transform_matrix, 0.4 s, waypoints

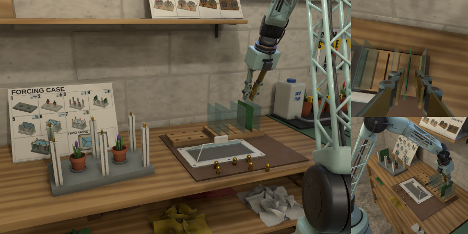R 448 -710 197, 26 -22 -94, -65 -76 0, 24. Camera 74 658 550, 47 -83 -32, -87 -49 1
matrix: 0.717 -0.647 0.261 0.448 -0.606 -0.763 -0.225 -0.710 0.344 0.003 -0.939 0.197; gripper: 0.024

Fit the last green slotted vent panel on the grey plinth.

matrix: 0.710 -0.653 0.265 0.461 -0.614 -0.758 -0.221 -0.721 0.344 -0.006 -0.939 0.149
